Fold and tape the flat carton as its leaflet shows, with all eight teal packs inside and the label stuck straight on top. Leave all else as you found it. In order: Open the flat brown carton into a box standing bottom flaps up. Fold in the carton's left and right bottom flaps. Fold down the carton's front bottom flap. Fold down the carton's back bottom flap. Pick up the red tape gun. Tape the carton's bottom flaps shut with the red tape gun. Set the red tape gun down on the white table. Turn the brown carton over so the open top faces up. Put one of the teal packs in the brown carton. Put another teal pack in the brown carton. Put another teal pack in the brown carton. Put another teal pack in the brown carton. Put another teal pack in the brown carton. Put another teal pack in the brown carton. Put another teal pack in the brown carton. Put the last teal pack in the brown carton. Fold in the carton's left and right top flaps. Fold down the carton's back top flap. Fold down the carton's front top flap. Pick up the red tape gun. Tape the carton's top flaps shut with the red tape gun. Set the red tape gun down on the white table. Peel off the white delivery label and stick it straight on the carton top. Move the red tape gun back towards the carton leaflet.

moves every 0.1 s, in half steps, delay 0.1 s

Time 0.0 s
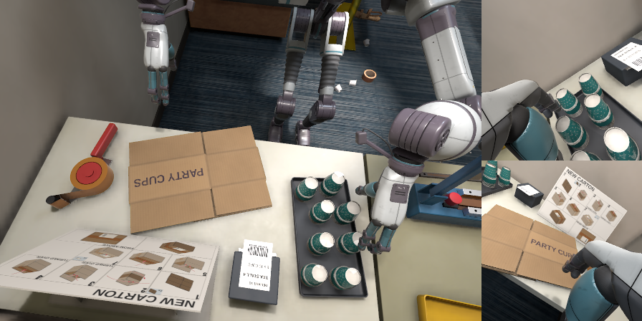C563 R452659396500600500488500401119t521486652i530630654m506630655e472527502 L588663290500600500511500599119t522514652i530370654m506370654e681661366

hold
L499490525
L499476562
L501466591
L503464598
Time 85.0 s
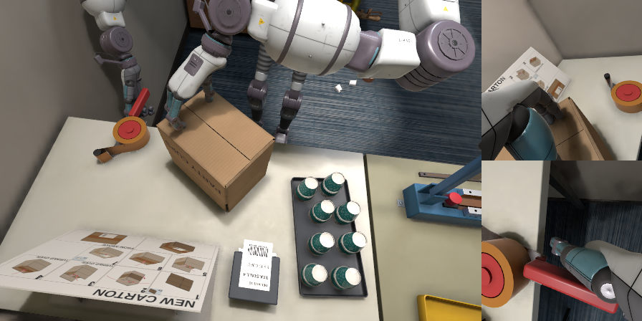C563 R431697396571530437460592499000t583618599i532576614m507579619e393574510 L478638354500600500569500572085t522495654i529389655m506389654e611600361

R511502498i500501502m500491486e501504498
Rm500491486e500498500
Rm500491485 L502516501
Rm500492485
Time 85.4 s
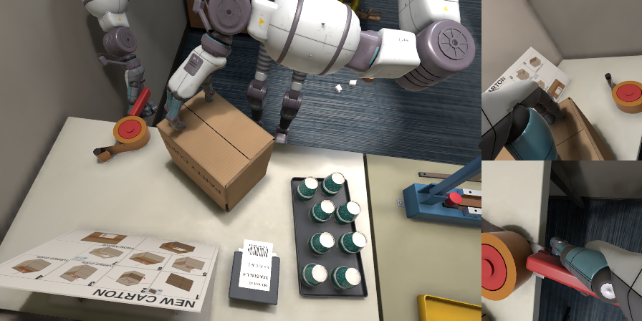C563 R433697396571530437460592499000t583618599i532575613m507567601e393575510 L478638354500600500569500572085t522495654i529388655m506389654e611600361

R499502497i500499498m500500501
Rt498501500i500498497m500500499
Rt500500499i500497496m500500499
Rt498501499i500496496m500500497
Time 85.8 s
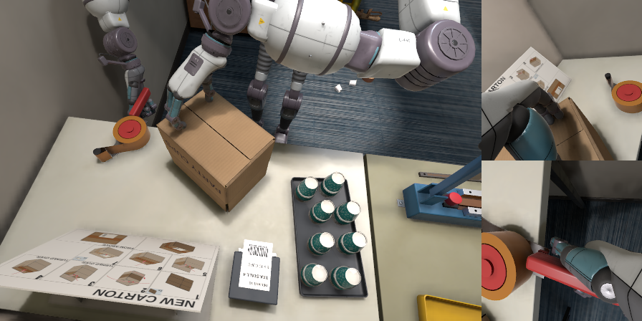C563 R433697396571530437460592499000t583618598i532574611m507563595e393575510 L478638354500600500569500572085t522495654i529388655m506389654e611601361

Rt496502499i500496495m500499496
Rt498501500i500496495m500500496
Rt502499501i500497495m500499495
Ri500497495m500499495
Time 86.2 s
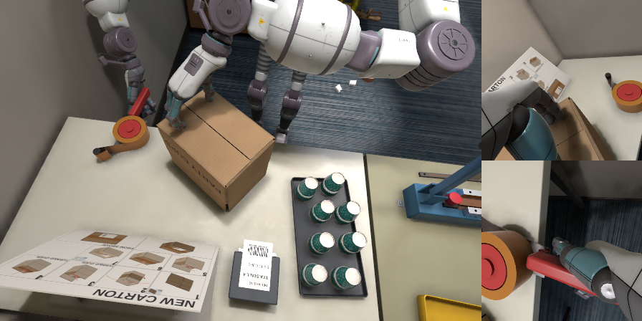C563 R433697396571530437460592499000t580620598i532570605m507562591e393575510 L478638354500600500569500572085t522495654i529388655m506389654e611601361

Ri500497495m500500495
Ri500497495m500500495
Ri500497495m500500495
hold
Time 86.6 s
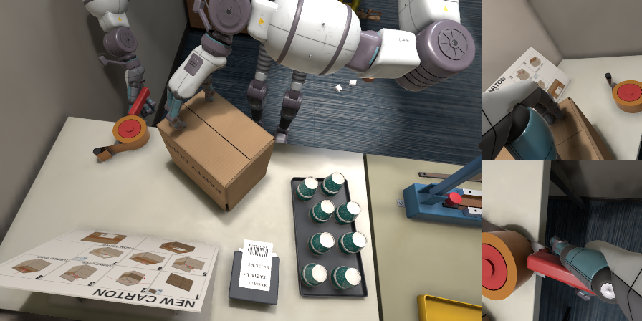C563 R433697396571530436460592499000t584618598i532567602m507561588e393575510 L478638354500600500569500572085t522495654i529388655m506389654e611601361

Ri500498495m500500495
Ri500498495
Rm500500495
Ri500498495
Rm500500495
Ri500498495
R499502497
R499504497i500498495m500500495
hold
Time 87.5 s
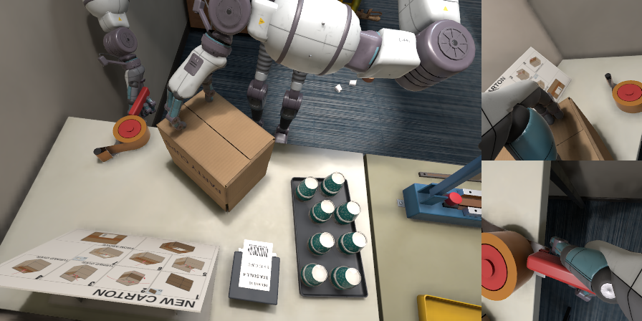C563 R433697396571530436460592499000t584618598i532565600m507560587e393575510 L478638354500600500569500572085t522495654i529388655m506389654e611601361

Ri500498495
hold
R499500497
R500480496510500495500i500498495
R501452492524500494500e497470501
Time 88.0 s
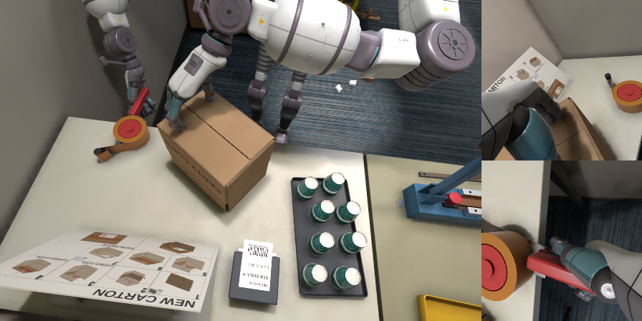C563 R433697396571530437460592499000t584618598i532565600m507560587e393575510 L478638354500600500569500572085t522495654i529388655m506389654e611601361

R502422477538502491500m500500495e497468503
R504404467547504490500i500498495e498472489
R504392450553508486500e500470457
R507386432556512483500e502462423
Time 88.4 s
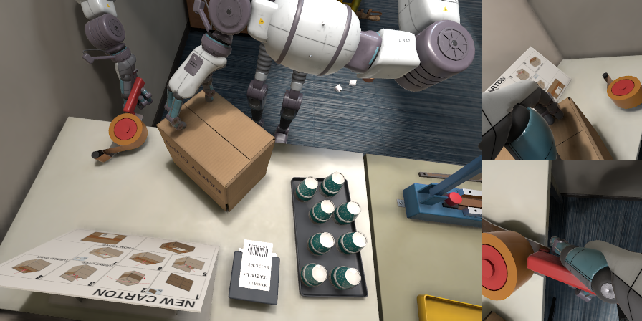C563 R434681392572542444467591526000t584618598i532564599m507560587e393569510 L478638354500600500569500572085t521495654i529388655m506389654e611601361

R509390416557516481500i500498495e507460389
R507396404555518481500e515460368
R499400392551520479500i500498495e525466359
R496402385545522479500m500500495e535472361
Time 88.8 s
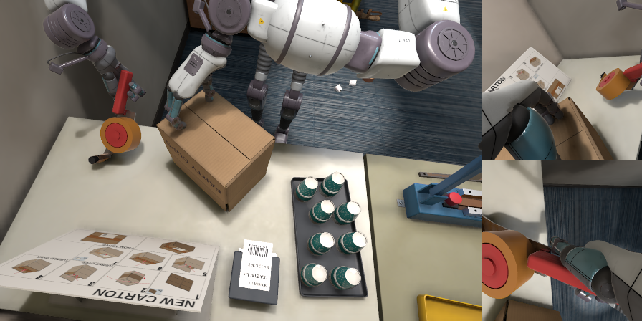C563 R435659376571552453486576563000t584618598i532564599m507560586e394561490 L478638354500600500569500572086t521495654i529388655m506389654e611601361

R514412387522504487500i500498495m500500495e537474377
R539418389493480502500m500500495
R557424393479468509500i500498495m500500495
R561418393477468510500
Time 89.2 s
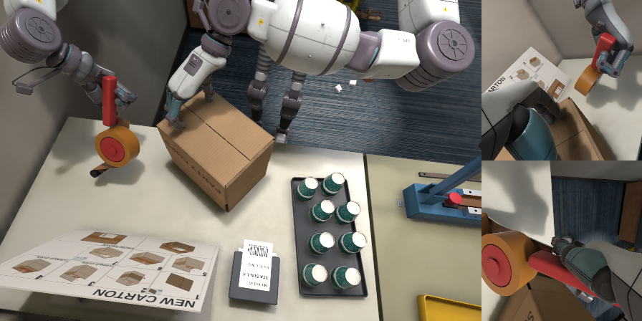C563 R440642353575553460488570570000t582619597i532563597m507558584e401556465 L478638354500600500569500572086t521495654i529389655m506389654e611601361

R561422395482474508500m500500495
R559424394487478506500i500498495e556470406
R558424396494484504500e566470403
R560422397497490501500m500500495e574474400
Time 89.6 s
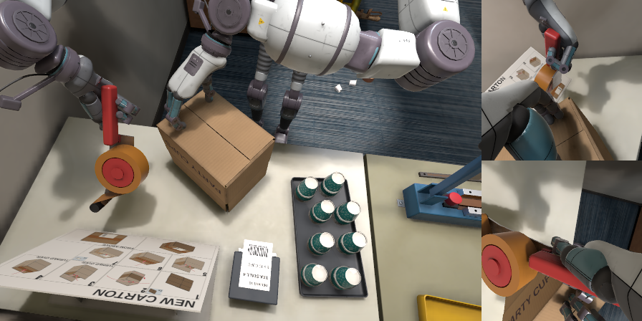C563 R452625332580552470473576559000t583619597i532562597m507558584e411551446 L478638354500600500569500572086t521495654i529388655m506389654e611601361

R566424403503494499500e583478404
R572424410505498498500e589478404
R583420421510504495500i500498495m500501495
R592422435516508491500
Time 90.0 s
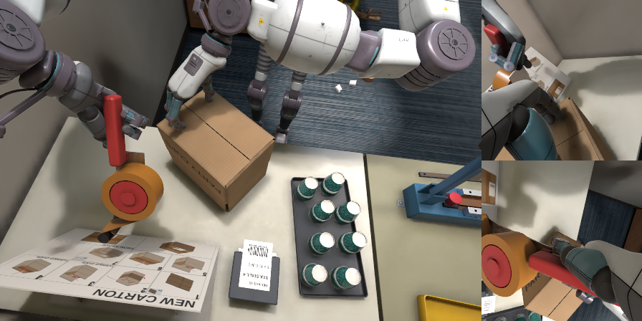C563 R466609313582552475472574561000t583619597i532562597m507557583e429546425 L478638354500600500569500572086t521495654i529389655m506389654e611600361

R601420451521512489500
R606422464525516486500
R609424474530522484500
R609424478534526479500
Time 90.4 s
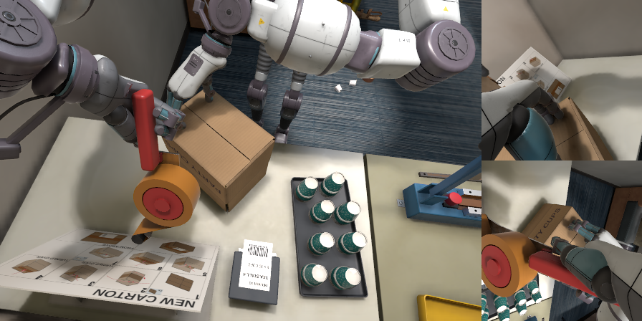C563 R488592304584549475485563576000t583619597i532562597m507557583e448544410 L478638354500600500569500572086t522495654i529388655m506389654e611600361

R610430483537528476500
R608438488540530475500e543502478
R605452496540534475500e511498494
R600462503540534475500
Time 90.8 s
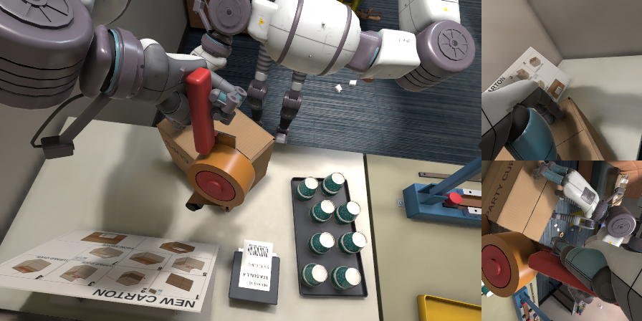C563 R511578300585543470512540591000t583619597i532562597m507557583e461544403 L478638354500600500569500572086t522495654i529388655m506389654e611601361

R600476513533530476500
R601492522527524480500
R572502520516516487500
R529502509507506494500
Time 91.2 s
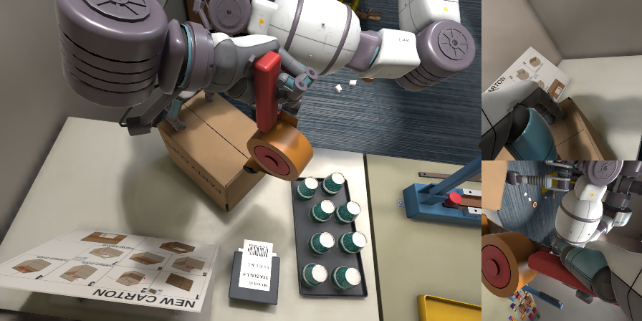C563 R533574303584539462535515592000t584618597i532562597m507557583e457545405 L478638354500600500569500572086t522495654i529388655m506389654e611600361

Ri500498495
hold
R496504499
R508526501496504505500 L500518500
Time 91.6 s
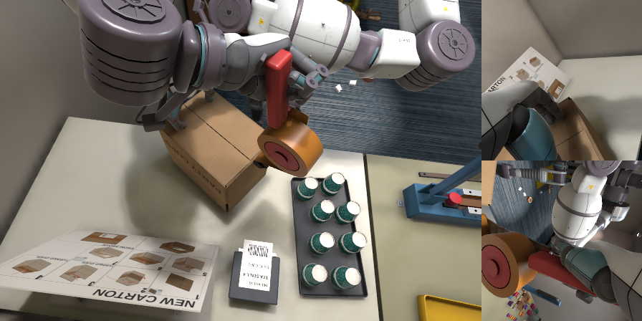C563 R534574304584538461537513592000t584618598i532562596m507557583e455546406 L478638354500600500569500572086t522495654i529389655m506389654e611600361

R519554501492508510500 L500520500
R516576502493506508500e482514508 L502524501
R504582500e491524501 L502526501
R494584498499500502500 L501526498
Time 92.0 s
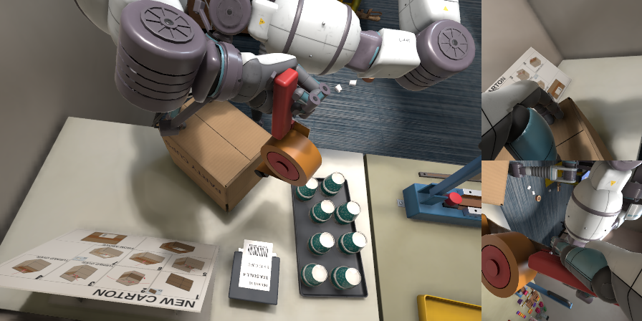C563 R538585304581539456539519590000t584618598i532562596m507557583e452547407 L478638354499600500569501572086t521495654i529388655m506389654e611601361

R491582501
R484562509
R473540520
R467518524 L502526501
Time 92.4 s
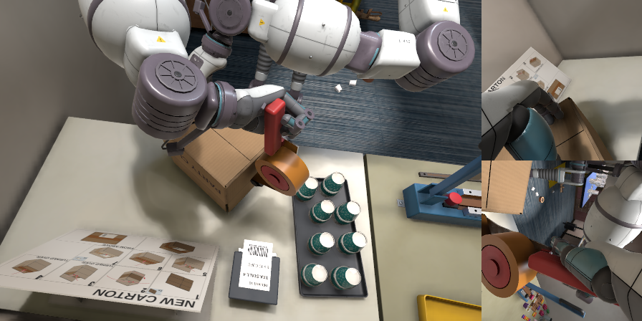C563 R536600305581539456539519590000t584618598i532562596m507557583e450555408 L478638354499600500569501572086t522495654i529389655m506389654e611601361

R468508526
R472500523m500501495
R470498523i500499494m500501495
R476486517
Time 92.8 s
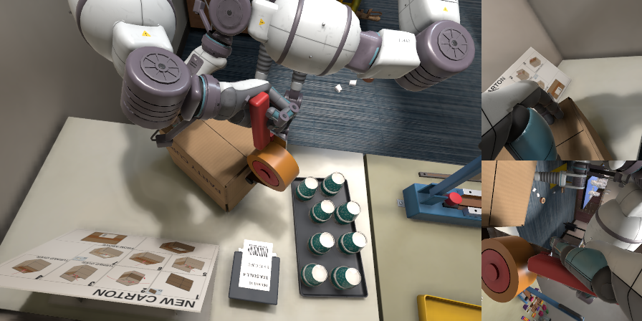C563 R530602311582537456539520590000t584618598i532560597m507557583e442557412 L478638354499600500569501572086t522495654i530388655m506389654e611601361

R484470507m500501494e495466507
R491456501i501499493
R494454500
R494456498
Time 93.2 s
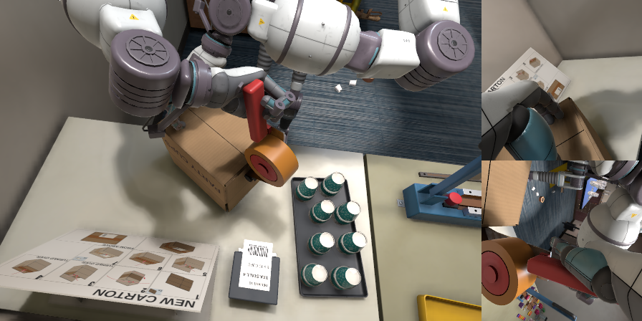C563 R529595312582535456539521590000t584618598i532559597m507556583e439554415 L478638354499600500569501572086t522495654i530389655m506389654e611601361

R494454498i500499493
R494458500
R493466502
R484482509
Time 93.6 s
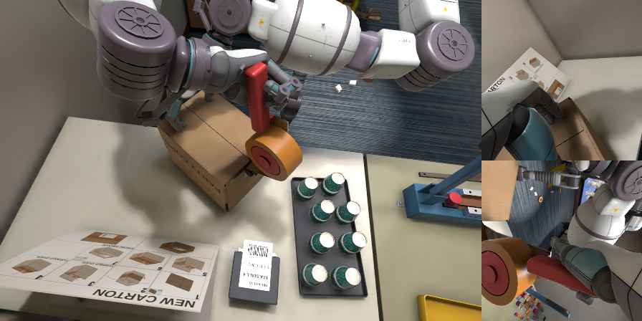C563 R529587312582535456539521590000t584618598i532559597m507556582e440550415 L478638354499600500569501572086t522495654i530389655m506389654e611601361

R471498519
R461508528505502504500i501499493
R458506531e467486530
R453506531505502504500i501500491m501502494e466484532
